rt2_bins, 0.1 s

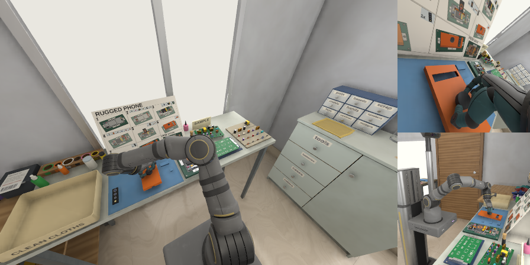R 464 161 877, 0 0 -100, 44 -90 0, 16, tips 14 19 91, 15 58 92, 5 38 53. Base. Camera 16 120 1440, 69 -35 -63, -46 -89 0

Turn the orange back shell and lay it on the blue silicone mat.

0 128 128 127 128 128 128 254 128 128 128 128 128 128 128 128 128 128 128 128
